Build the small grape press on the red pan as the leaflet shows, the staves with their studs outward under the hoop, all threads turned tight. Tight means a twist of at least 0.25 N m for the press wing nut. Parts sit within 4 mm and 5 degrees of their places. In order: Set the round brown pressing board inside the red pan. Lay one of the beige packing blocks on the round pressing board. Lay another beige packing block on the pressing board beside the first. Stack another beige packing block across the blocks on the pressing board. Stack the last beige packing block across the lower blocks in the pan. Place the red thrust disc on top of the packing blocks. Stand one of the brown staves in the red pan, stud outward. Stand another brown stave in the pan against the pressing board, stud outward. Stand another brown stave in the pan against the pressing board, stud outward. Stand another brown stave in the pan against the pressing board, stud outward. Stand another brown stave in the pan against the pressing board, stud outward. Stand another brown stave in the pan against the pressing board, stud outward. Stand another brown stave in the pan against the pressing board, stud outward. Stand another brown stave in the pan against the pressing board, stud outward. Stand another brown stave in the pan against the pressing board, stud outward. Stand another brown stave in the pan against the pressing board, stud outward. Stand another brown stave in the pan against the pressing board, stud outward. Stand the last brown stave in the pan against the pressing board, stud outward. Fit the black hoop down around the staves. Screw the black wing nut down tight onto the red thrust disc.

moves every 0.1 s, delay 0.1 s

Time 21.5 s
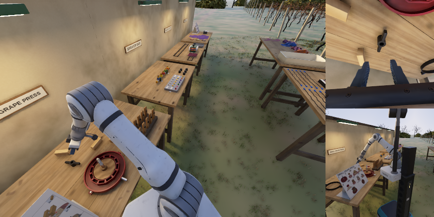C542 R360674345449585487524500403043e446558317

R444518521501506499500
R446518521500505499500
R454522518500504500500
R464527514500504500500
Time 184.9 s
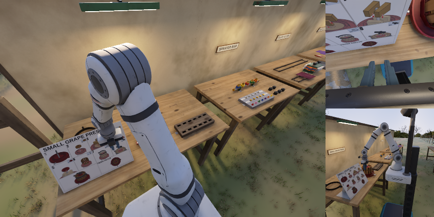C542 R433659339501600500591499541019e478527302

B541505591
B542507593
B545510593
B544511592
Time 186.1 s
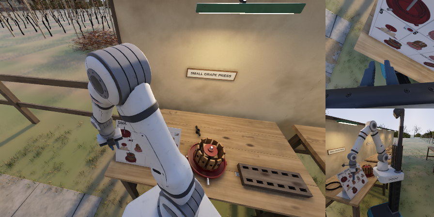C542 R432658339501600500591499541019e478527302

B510520507
R502499500
hold
hold
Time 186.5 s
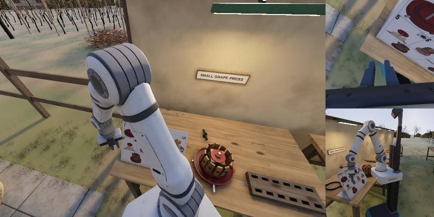C542 R433659339501600500591499541019e479527302

hold
hold
hold
hold
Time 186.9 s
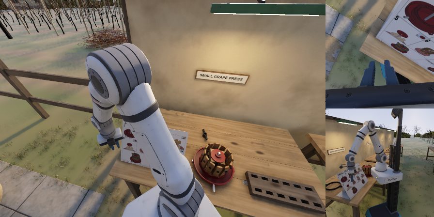C542 R433658339501600500591499541019e479527303

hold
hold
R503494506500496500540 B500500500
R506487513500491500540
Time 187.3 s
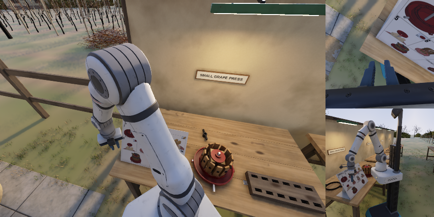C542 R433658339501600500591499541019e479527303

R511475524500484500540
R515467533500478500538
R518463539500473500500
R520466542500471500500
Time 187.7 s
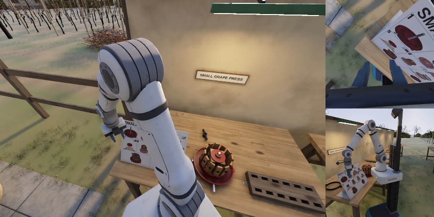C542 R438648350500600500578500562045e485525302

R521476545501469500500
R522488548501467499500
R522496549501466499500
R522499550500466500500
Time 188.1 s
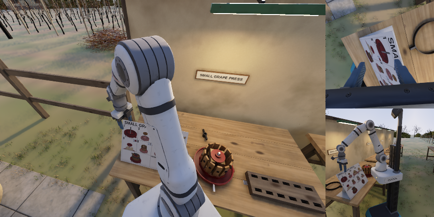C542 R446639369500600500543500590060e490525306

R523502549500466500500
R523507549501466499500
R521516547501467499500
R520525546501468500500
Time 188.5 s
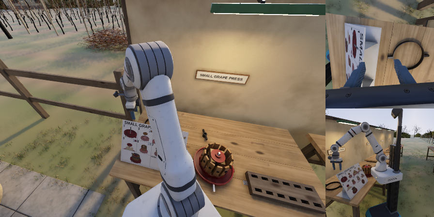C542 R456641389500600500496500600060e491529318

R520532545501469500500
R520534544501469500500
R519535543501470500500
R519535543501470500500
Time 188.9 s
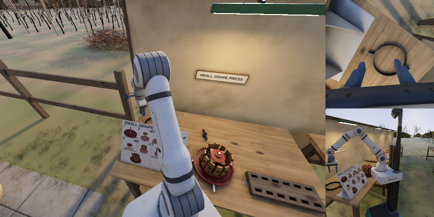C542 R464654407500600500454500589060e491539334

R520535543501470499500
R520535543501470499500
R519535543501470500500
R519534544500470500500
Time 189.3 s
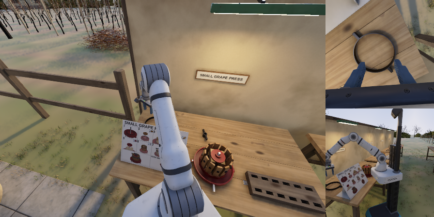C542 R472668425500600500422500562060e493554349

R519534544500470500500
R519535543501470500500
R518538538501473500500
R514540531501478500500
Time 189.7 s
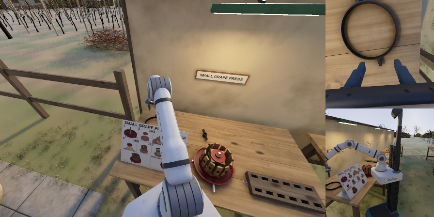C542 R480683443500600499403500524060e496574363

R508535520501486500500
R503526509501493500500
R500513502
hold
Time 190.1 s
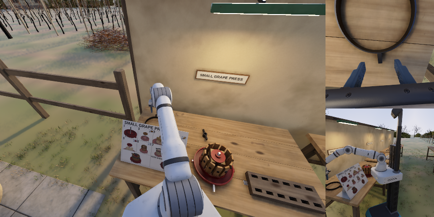C542 R483696450500600500400500506060e498591370

hold
R500499500
R500500500
R500506499
R499515498
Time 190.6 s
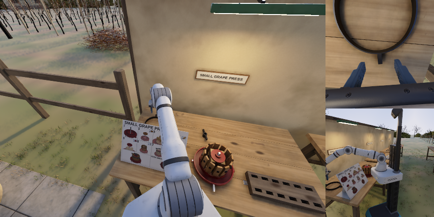C542 R483696450500600500400500507060e498592370

R499527498
R500535499
R500530500
R500520500
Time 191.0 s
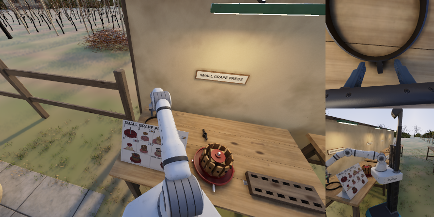C542 R483708449500600500400500507060e497598371

R500509500
hold
hold
R500500499500500499460
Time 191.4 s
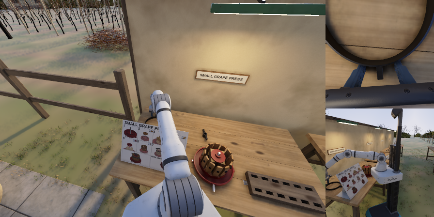C542 R483711449500600500400500507060e497603372

R500500499500500499460
R500499500500500500460
R500499500500500500460
R500500500500500500460
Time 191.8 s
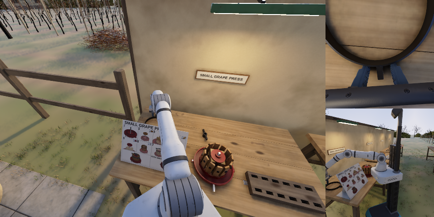C542 R483711449500600500400500507037e497603372

hold
hold
hold
hold
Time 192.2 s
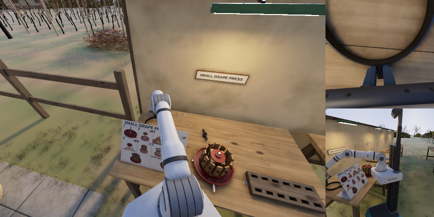C542 R483711449500600500400500507012e497603372

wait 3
R502495499502501500500
R504488499506502500500
R511477497511506499500
R519469494515510498500
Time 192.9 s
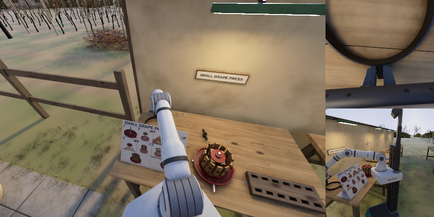C542 R484710449500600504400500508012e497598371

R530465488515516496500
R538465482514522496500
R540470477512525496500
R538475474510525496500
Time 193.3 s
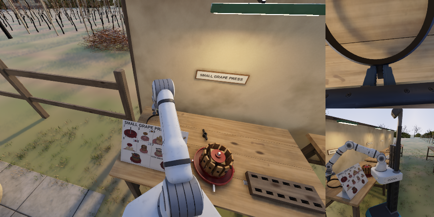C542 R495697445508596526404500529012e501575364

R532479475507522495500
R525481478505518496500
R518475484503513497500
R512467490501508499500
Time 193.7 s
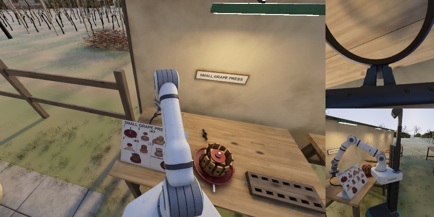C542 R508688436523591534418500557012e503562357

R513464493499505500500
R520467493499505500500
R535473489499508500500
R547478484500510500500
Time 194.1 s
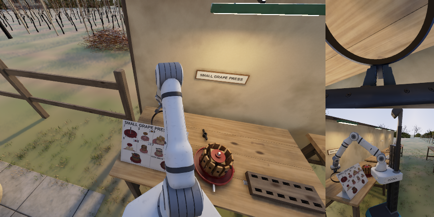C542 R514675432527591532423500564012e506553351

R555481479500512500500
R557482476499513500500
R556482474499514501500
R555483471499515501500
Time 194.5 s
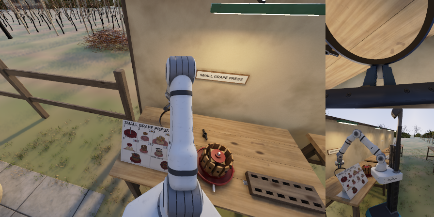C542 R535667425533590528435500576012e515545345

R553483467500515500500
R551483464499515500500
R549483461499515500500
R547483459499515501500
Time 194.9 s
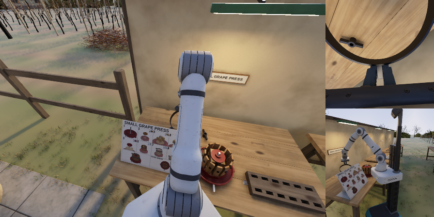C542 R557660412538590521452500588012e525539337

R544483456500515501500
R541482453500515501500
R538482450499515500500
R535483449499515500500
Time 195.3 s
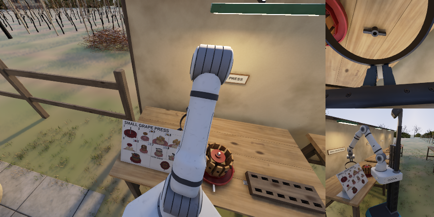C542 R576653394541590513471500596012e532532326

R532483447499515500500
R529483445500515501500
R525482443500515501500
R523482441500514501500
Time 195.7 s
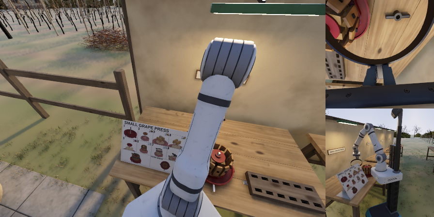C542 R590647373543590503492500600012e535526313

R519483441499514500500
R517483441499514500500
R513485446500512501500
R509486453500510501500
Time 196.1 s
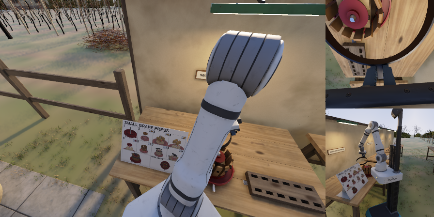C542 R598640348543590495512500599012e533521299

R506490465500508501500
R503493478499505501500
R502497490
R500498497500501500500
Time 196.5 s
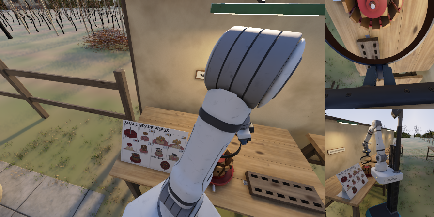C542 R601636333542590490523500597012e530519290

hold
R499499501501500501500
hold
R500500500500500502500
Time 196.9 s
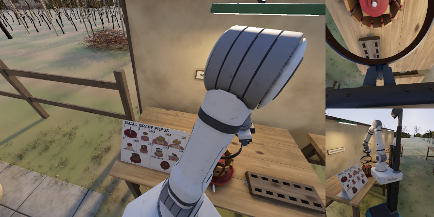C542 R601635332542590489524500597012e529519289

R499499500
hold
R499499500501500501500
R499504500
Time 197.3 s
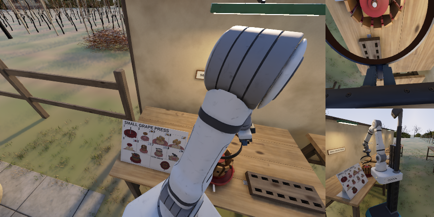C542 R601635332541590489524500597012e529519290

R499511500
R499525500500500500500
R498537499499499500500
R498544499499499500500
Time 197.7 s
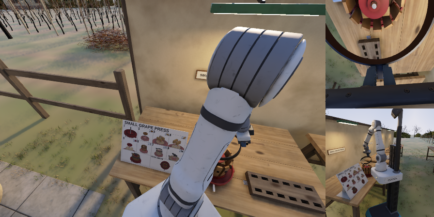C542 R601640332542590490524500597012e532520292

R498545500
R502541499502500505500
R507535497503500511500
R510532496504500515500
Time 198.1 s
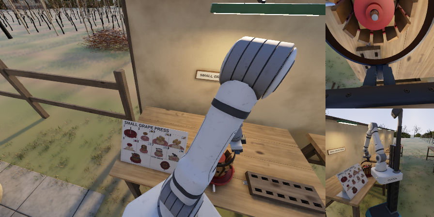C542 R601659332541590490524500597012e544525303

R510532497504500517500
R508528499504500516500
R506523499504500514500
R502519498503499512500
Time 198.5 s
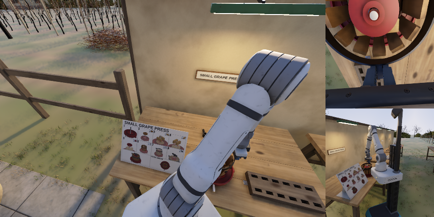C542 R605672331521598494524500597012e557532307

R500519499503499511500
R500516500503500510500
R500513500502500508500
R500507500501500505500
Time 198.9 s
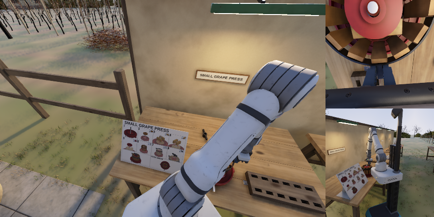C542 R606680330506600499524500597012e567538308

hold
hold
hold
hold
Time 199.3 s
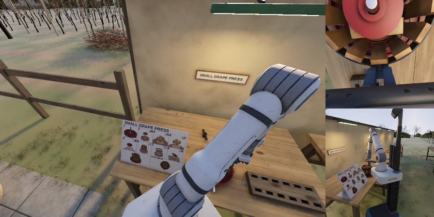C542 R606682331502600499524500597012e569540308

hold
hold
hold
hold
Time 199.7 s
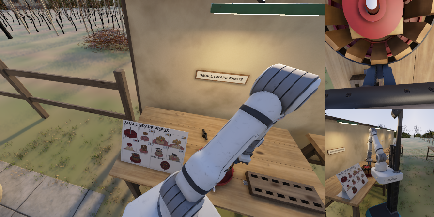C542 R606681331502600499524500597012e569540308

hold
R499501501500500500516
hold
hold
hold
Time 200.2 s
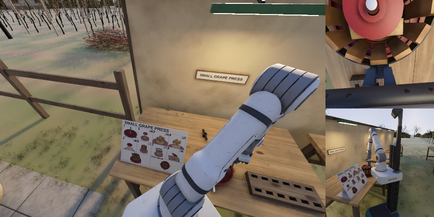C542 R606682331502600499524500597017e569540308

hold
hold
hold
hold
hold
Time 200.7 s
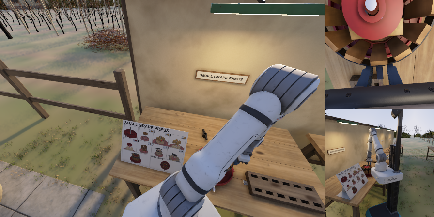C542 R606682331502600499524500597028e569540308

hold
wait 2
R500490500
R500480501500501500500
R497470506500504500500
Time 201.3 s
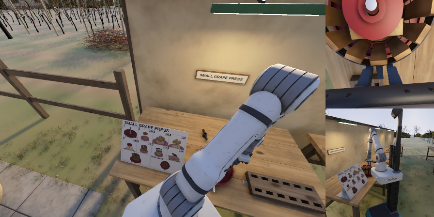C542 R606681331502600499524500597028e568539308

R494468515500508500520
R490475531501517501500
R486487545501524501500
R483496553500529501500
